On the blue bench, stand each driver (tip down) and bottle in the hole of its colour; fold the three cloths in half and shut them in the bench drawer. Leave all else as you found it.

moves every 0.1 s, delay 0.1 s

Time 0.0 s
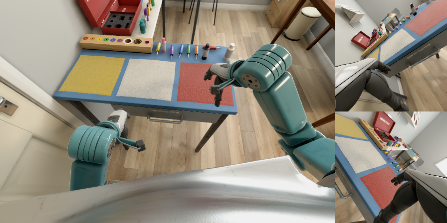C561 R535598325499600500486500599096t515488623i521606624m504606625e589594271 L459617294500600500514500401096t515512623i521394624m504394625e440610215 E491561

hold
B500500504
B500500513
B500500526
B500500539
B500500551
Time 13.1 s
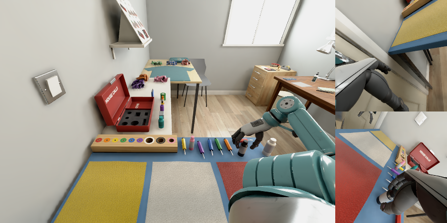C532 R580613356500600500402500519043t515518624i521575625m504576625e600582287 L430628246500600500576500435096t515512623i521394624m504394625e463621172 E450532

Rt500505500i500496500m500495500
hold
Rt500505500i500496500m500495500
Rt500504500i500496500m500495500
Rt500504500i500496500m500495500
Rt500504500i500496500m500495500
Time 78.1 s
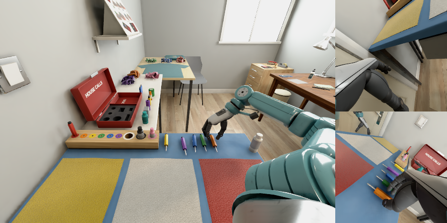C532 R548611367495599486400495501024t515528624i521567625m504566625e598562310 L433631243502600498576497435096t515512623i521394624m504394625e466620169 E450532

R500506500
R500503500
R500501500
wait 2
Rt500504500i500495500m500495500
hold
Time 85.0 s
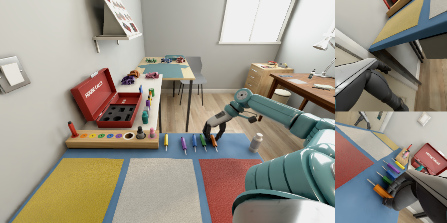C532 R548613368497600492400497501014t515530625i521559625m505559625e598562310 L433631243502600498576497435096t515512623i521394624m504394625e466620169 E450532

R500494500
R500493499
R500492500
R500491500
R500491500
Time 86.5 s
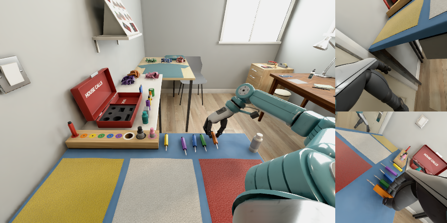C532 R548608368496600491400496501014t516530624i521559626m505559626e599561309 L433631243502600498576497435096t515512623i521394624m504394625e466620169 E450532

R499487500
R497481500
R493476502
R485474505503499501500e496498506
R476475508507498502500e494499509
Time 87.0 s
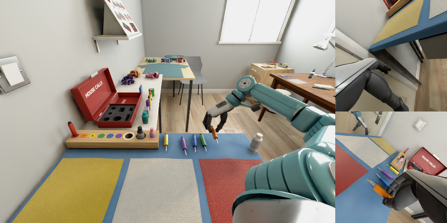C532 R546599369496600492400496501014t516530624i521559626m505559626e598559310 L433631243502600498576497435096t515512623i521394624m504394625e466620169 E450532

R468476510509498502500
R464476511510497502500
R463476511510497502500
R463478508510497503500
R461483502511497503500
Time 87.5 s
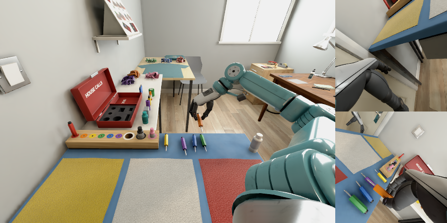C532 R529586375493599508400493495014t516530624i521559626m505559626e594556317 L433631243502600498576497435096t515512623i521394624m504394625e466620169 E450532

R458487496513497503500
R456491489514496503500
R456493485514496504500e496500504
R456495483514496504500
R455495483514496504500
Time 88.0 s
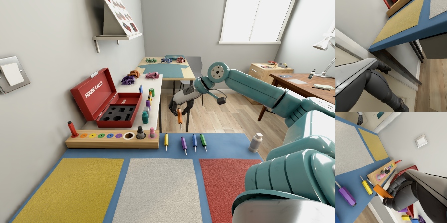C532 R506580372487594531401490487014t516530624i521559626m505559626e591553321 L433631243502600498576497435096t515512623i521394624m504394625e466620169 E450532

R455496483514496504500
R455495484514496504500
R455495484514496503500
R455496483514496503500
R455496483514496504500
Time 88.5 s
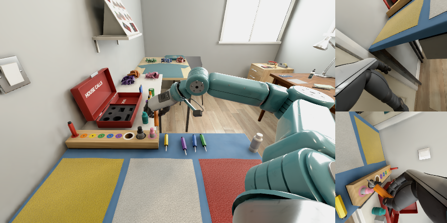C532 R482577364479582553403490477014t516530624i521559626m505559626e585548328 L433631243502600498576497435096t515512623i521394624m504394625e466620169 E450532

R455496483514496504500
R455496484514496503500
R455496484514495503500e462482520
R455496486515495504500
R456497489515496504500t501514496i500491496
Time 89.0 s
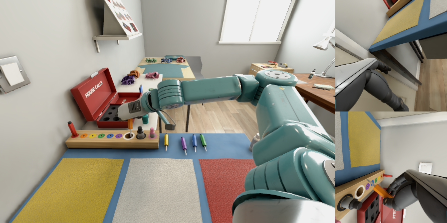C532 R457575356470565569406492467014t516530624i521559626m505559626e568540338 L433631243502600498576497435096t515512623i521394624m504394625e466620169 E450532

R456502494515496504500
R456505499516496504500
R456507503516495504500
R456508506517495504500e458508505
R456509508517495504500
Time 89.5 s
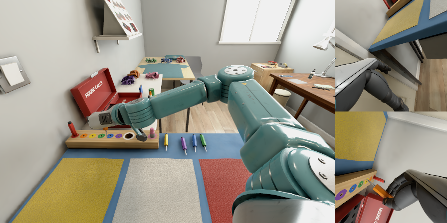C532 R431576355459539583410496457013t516530624i521558625m505559626e540539345 L433631243502600498576497435096t515512623i521394624m504394625e466620169 E450532

R456509508517496503500
R458509508517496504500
R462509508516496504500
R470510509511497502500
R477510510
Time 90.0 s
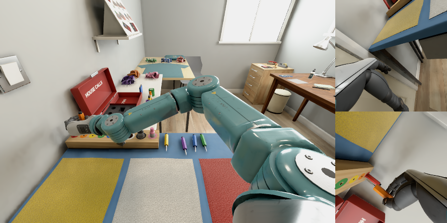C532 R411579358452515587413503451013t516530624i521558625m505559626e524546344 L434630243502600498576497435096t515512623i521394624m504394625e466620169 E450532

R484510510e485506496
R488510510501500500500e488506496
R491509508e491506497
R493507506
hold
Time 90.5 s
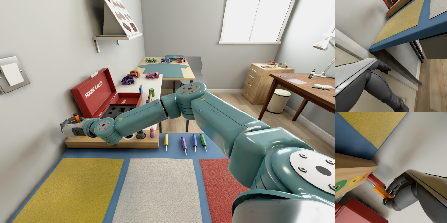C532 R404585363452512587413505451013t516530624i521558625m505559626e515551342 L433631243502600498576497435096t515512623i521394624m504394625e466620169 E450532

hold
hold
R500500500
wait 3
Rt502514496i499493497
hold
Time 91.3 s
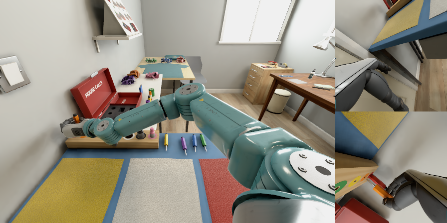C532 R403585364452512587413505451013t516530624i521558625m505559626e515551342 L433631243502600498576497435096t515512623i521394624m504394625e466620169 E450532

hold
R500502500
R500503499
R500504499
R500503499
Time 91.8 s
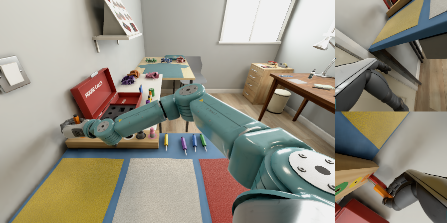C532 R403586363452512587413505451014t516530624i521559625m505559626e515552342 L434631243502600498576497435096t515512623i521394624m504394625e466620169 E450532

R500503500
R500503500
R500503500
R500503500
hold
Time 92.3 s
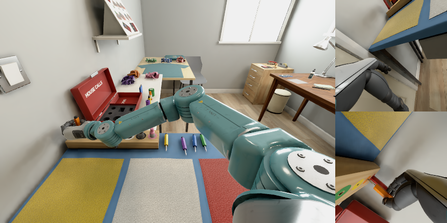C532 R403588363452512587413505451013t516530624i521559625m505559626e514553342 L433631243502600498576497435096t515512623i521394624m504394625e466620169 E450532

R500502500
Rt500514496i500492498m500494497
R500501500
hold
hold
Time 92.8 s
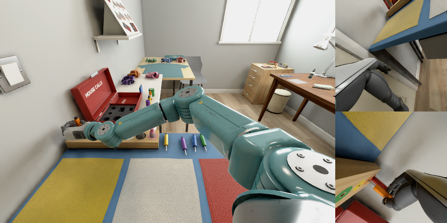C532 R403588363452512587413505451013t516530624i521559625m504559625e514553341 L433631243502600498576497435096t515512623i521394624m504394625e466620169 E450532

hold
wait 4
R500502500
R500504500
R500505500
R500505500
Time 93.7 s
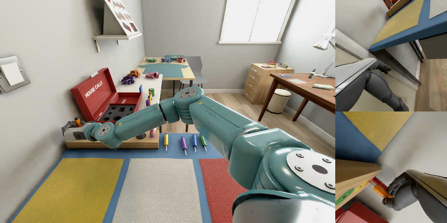C532 R403589363452512587413505451013t516530624i521559625m504559625e514554341 L433631243502600498576497435096t515512623i521394624m504394625e466620169 E450532

R500506500
R500507500
R500507500
R500507500
R500506500
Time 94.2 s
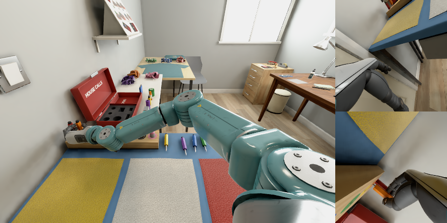C532 R403593363452512587413505451013t516530624i521559625m504559625e514556341 L433631243502600498576497435096t515512623i521394624m504394625e466620169 E450532

R500505500
hold
hold
hold
R502500501t500507499i500496499m500497499
Rt501500500i500499500m500499500
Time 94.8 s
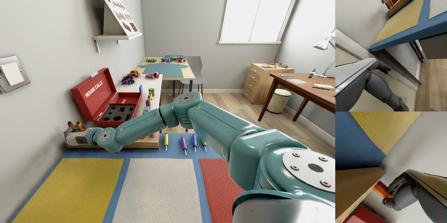C532 R403594363452512587413505451013t516530624i521559625m504559625e514558341 L433631243502600498576497435096t515512623i521394624m504394625e466620169 E450532

R502500501t500499500i500501500m500501500
Rt500499500i500502500m500502500
Rt500499500i500503500m500503500
Rt500498500i500503500m500503500
Rt499496500i500506500m500507500
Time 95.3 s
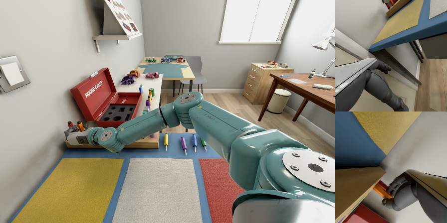C532 R404594364452512587413505451018t516528625i521561625m504561626e515558341 L433631243502600498576497435096t515512623i521394624m504394625e466620169 E450532

Rt499498500
Ri500504500
hold
R501499498t500508499i500495500m500494499
R503498494i500495500
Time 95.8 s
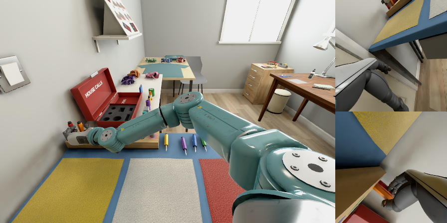C532 R404594364452512587413505451027t516526625i521567625m504568626e515558341 L433631243502600498576497435096t515512623i521394624m504394625e466620169 E450532

R507496489t500501500i500499500m500499500
R511495485i500502500e507493503
R515490486497501500500t499495500i500504500m500505500e510488504
R519485489491501500500i500503500
R523480494486502499500t500498500m500501500
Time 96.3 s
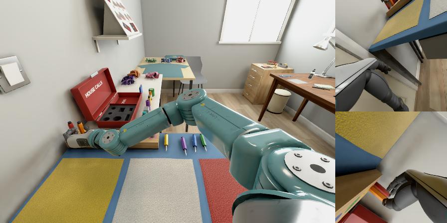C532 R408592358452514587413504451022t515528625i521565625m504566625e518555342 L433631243502600498576497435096t515512623i521394624m504394625e466620169 E450532

R527475499483503498500
R528473501482503498500
R529473502481503498500t500501500i500499500
R529473502481503498500
R529473502481503498500
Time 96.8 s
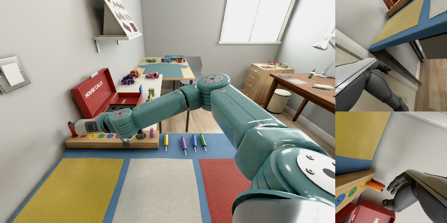C532 R422581356456540581411492456026t515526625i521567625m504567625e533543345 L433631243502600498576497435096t515512623i521394624m504394625e466620169 E450532

R529474502481503498500t500501500m500499500
R529475503481503498500e530476494 Le500501500
R530479505481503497500
R530485507481503497500
R531495509481504498500
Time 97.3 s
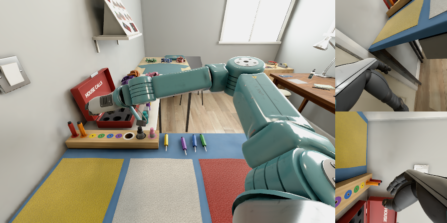C532 R438568357462566565408482465023t515528624i521566625m504566625e550531343 L433631243502600498576497435096t515512623i521394624m504394625e466620169 E450532

R532503512481504498500
R532508514481503498500i500499500
R532511514480503498500
R533511515480503498500
R533511515481503497500
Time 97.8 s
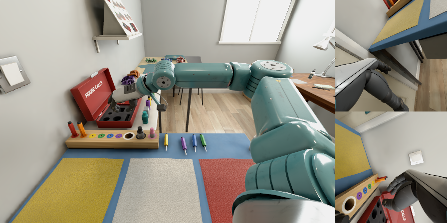C532 R455570362468586540406475478023t515528624i521566625m504566625e564535339 L433631243502600498576497435096t515512623i521394624m504394625e466620169 E450532

R533511515481503497500
R532512515481503498500
R533513514481503498500
R533514513481503498500
R533519509484502499500
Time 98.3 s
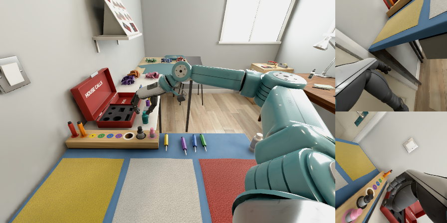C532 R473576369472595510404473492023t515528625i521565625m504566625e572541336 L433631243502600498576497435096t515512623i521394624m504394625e466620169 E450532

R532527505490501499500
R532533501495501499500
R532535498496501499500
R529536497497501499500
R523535498497500499500
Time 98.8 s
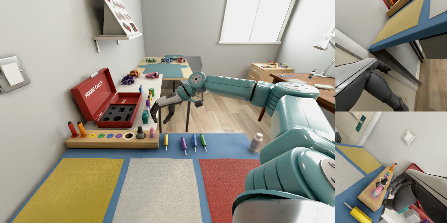C532 R490591370473596494404473500023t515528625i521565625m504566625e580546331 L433631243502600498576497435096t515512623i521394624m504394625e466620169 E450532

R515530499
R507522500
R501513500
R499506500
hold
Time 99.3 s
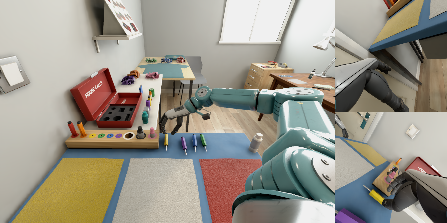C532 R497604370474596491403474501023t515528625i521565625m504566625e583548329 L433631243502600498576497435096t515512623i521394624m504394625e466620169 E450532

hold
hold
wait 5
R501505496
R501510492
R501513491
